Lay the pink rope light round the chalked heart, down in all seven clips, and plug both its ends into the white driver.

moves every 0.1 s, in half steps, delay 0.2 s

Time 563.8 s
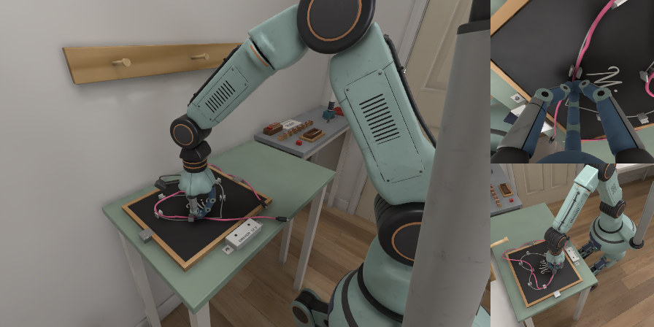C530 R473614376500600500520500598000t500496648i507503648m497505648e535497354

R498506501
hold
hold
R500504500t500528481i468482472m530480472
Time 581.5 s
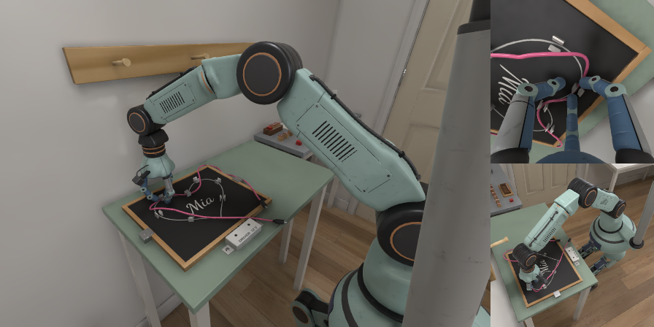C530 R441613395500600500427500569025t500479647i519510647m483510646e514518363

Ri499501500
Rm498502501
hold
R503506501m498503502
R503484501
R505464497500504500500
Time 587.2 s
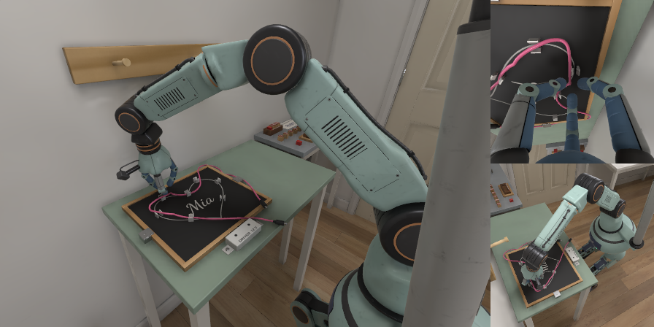C530 R443605396502596528456475586022t500480647i516509647m484509646e517511355

R503496493530428476500
R503498493529428474500
R506500494529428474500
R506498494527428473500
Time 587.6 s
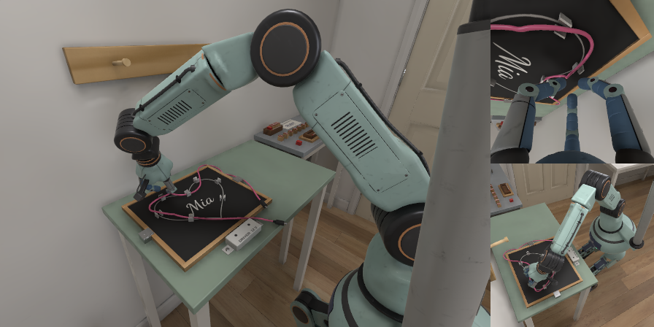C530 R443604395496587550415471543023t500480647i517510646m483509646e519507350

R506498494526430471500
R506502494528430470500
R505502497528430470500
R505502497525432469500
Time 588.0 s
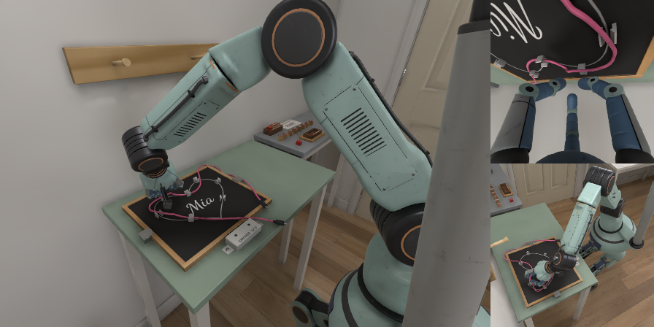C530 R444603394483577562402488487023t500480647i517510646m483509646e523503348

R505502497527432468500
R507506496527432468500
R505508497528432465500
R505510497528432465500
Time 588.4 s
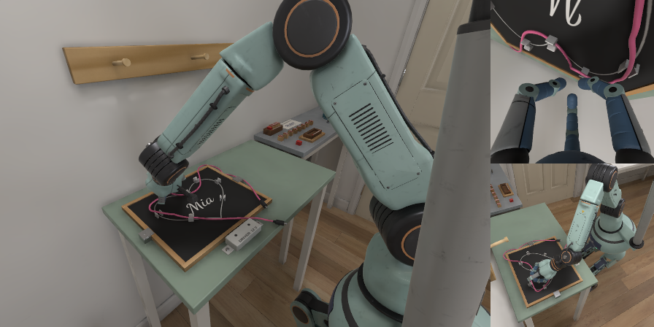C530 R445604394465569564426522436023t500480647i517510646m483509646e527500348

R505512497529432467500
R506512498529432467500
R506512498530432466500
R504512499531434468500
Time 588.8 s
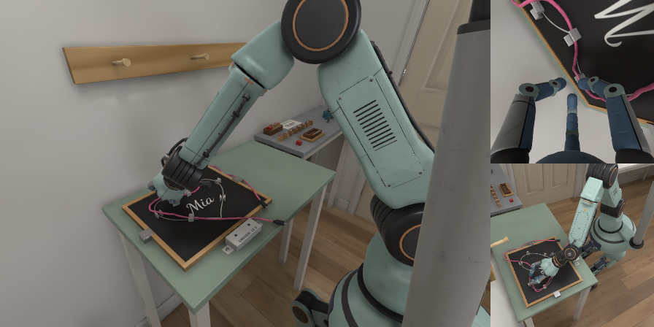C530 R445606393451566557475552418023t500480647i517510646m483509646e530499350

R503512498531434468500
R504512499531434468500
R506512498530438469500
R503506498519460481500
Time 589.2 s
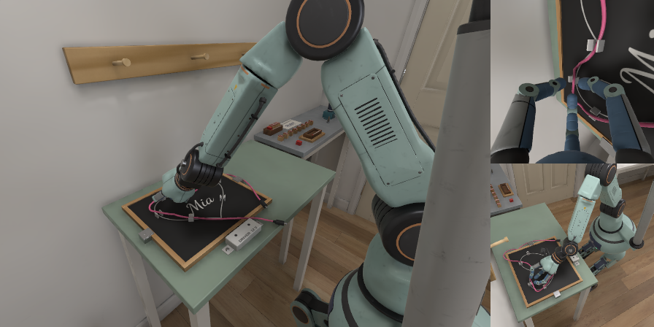C530 R446609392443566548522569432023t500480647i517510646m483509646e532498352

hold
R500500500
hold
R498502501
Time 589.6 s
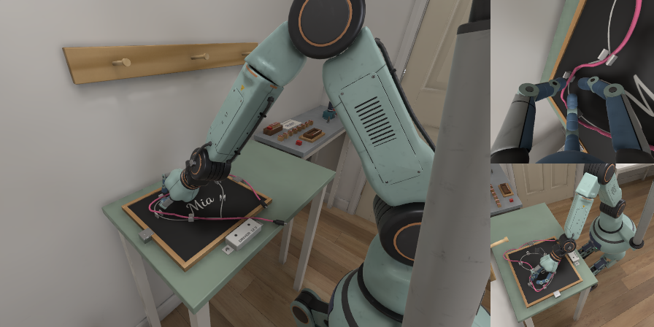C530 R446610392440568542545572448023t500480647i517510646m483509646e532498353

R491508508502500499500
R485516514503500498500
R484518513
R490512507
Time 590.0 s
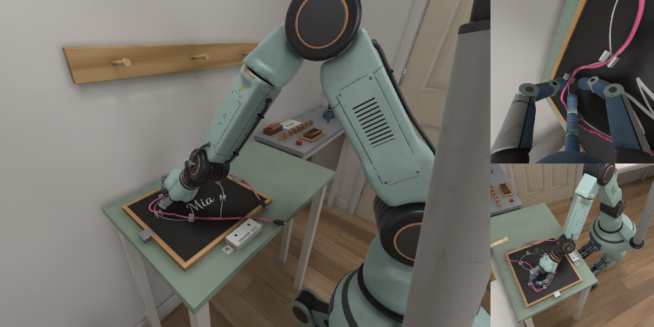C530 R444612394441568543546573449023t500480647i517510646m483509646e530500354

R495504503
R498504501i501502501
hold
Ri502503502
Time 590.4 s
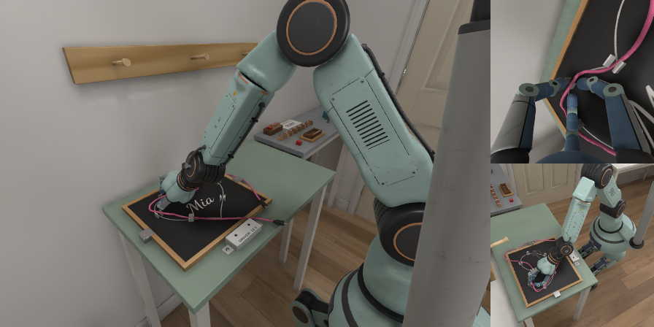C530 R444613394441568543546573449021t500480647i515507645m483509646e529501354

Rt500505500i498501502m504498500
R498498501i497500501
R498496501t500505500i496500501m504498500
Rt500505500i495498500m504497500
Rt500505500i495497500m504497500
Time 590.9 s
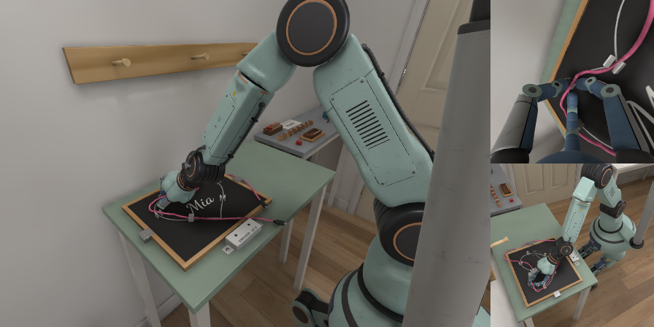C530 R443613395441568543546573449014t500485647i513507647m487508647e529501354

R500498500t500505500i495497500m504497500
R498498501t500506500i495497500m505497500
R498498501t500507499i493496499m506497499
R498498501t500508499m507496499
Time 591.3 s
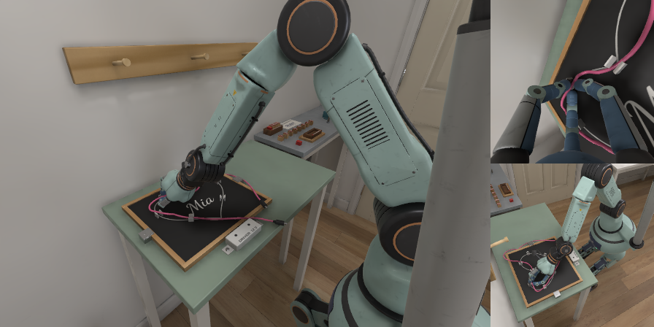C530 R443612395441568543546573449008t500489648i510506649m489506648e529501354

R498498501t500505498i495497498m505498498
Rt500515493i482490489m517490490
Rt500524485i471483478m529483478
Rt500530480i464479468m536479469
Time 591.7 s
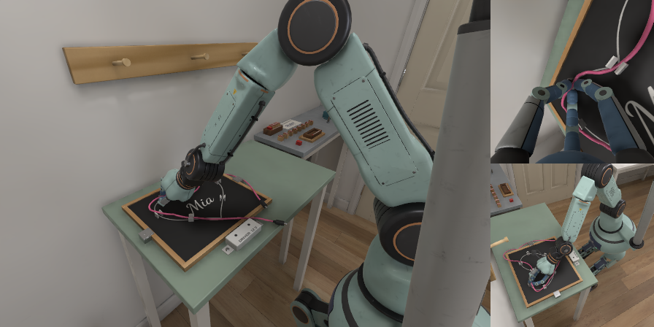C530 R443612395441568543546573449004t500492648i509506649m490506648e529501354

Rm534480470
hold
Ri465480470
Rt500523484i469482474m529483475
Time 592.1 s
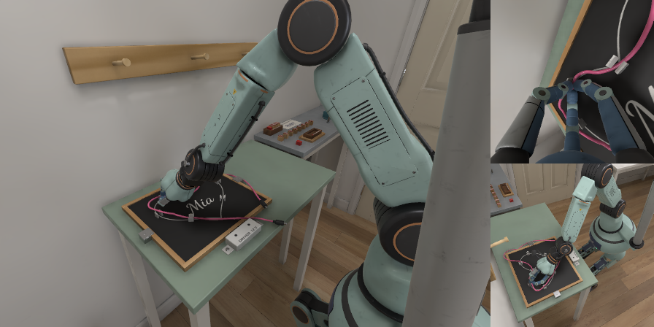C530 R443612395441568543546573449002t500493648i509505648m491505648e529501354

Rt500507492i486492488m513492488
Rt500490498i505503497m495503497
Rt500485499i511507498m489507499
Rt500484501i512508500m487508501
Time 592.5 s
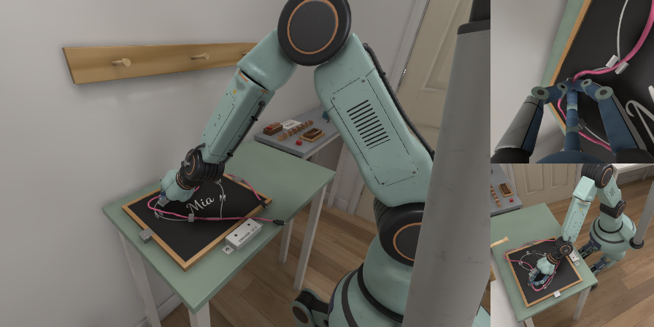C530 R443612395441568543546573449007t500488645i510506646m490505645e529501354

Rt500490501i510506501
Rt500497501i504502501m495502501
Rt500501500m499500500
Rm501499500
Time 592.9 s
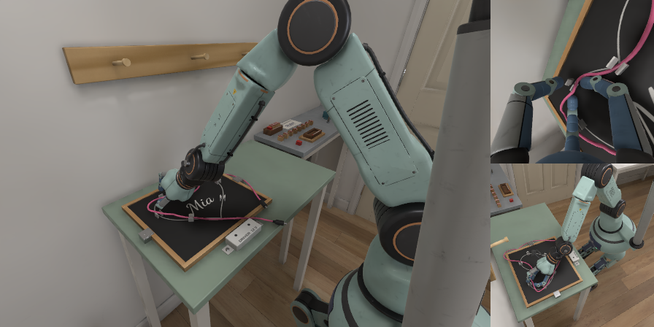C530 R443612395441568543546573449032t500475647i521512646m479512646e529501354

R500498500
R498496501502500499500
Ri499500500
R496498501503500498500
R496496501505500497500
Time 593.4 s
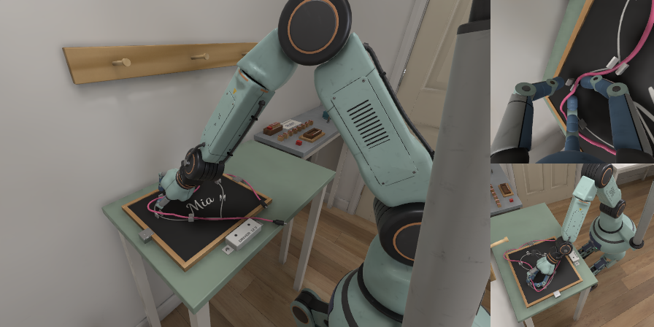C530 R443611395441568544546573449031t500477646i520512647m480512646e529500354

R496496501
R495498503502500496500
R494500506i500499500
R494500506502500499500
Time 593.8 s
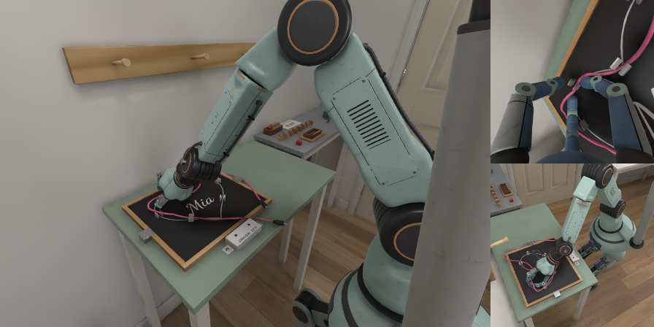C530 R442611395442568545547573451030t500477646i520512647m480512646e529501354

R494500506
R493502504
R495504503502500499500
R497504502
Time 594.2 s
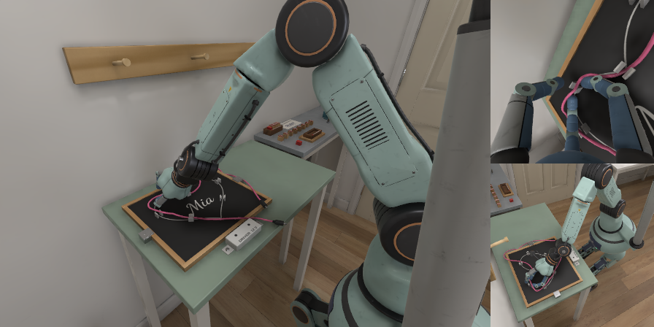C530 R441611397443568546548573452031t500477646i520512647m480512646e528501354

R498502501502500499500i499498499
hold
hold
R500496500496498501500
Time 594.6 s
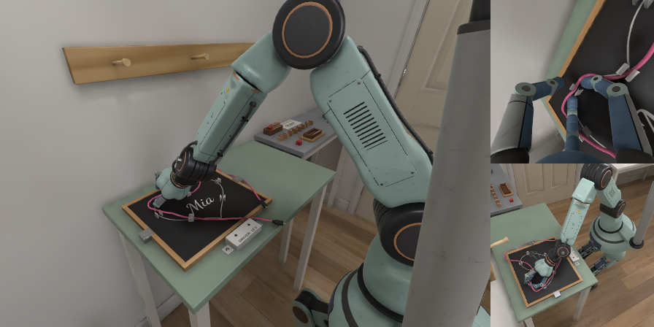C530 R441612397444568547549573452030t500477646i520512647m480512646e527502354

R501492502491498501500
R499488503491500501500
R497486502494500502500
R496490501494500499500
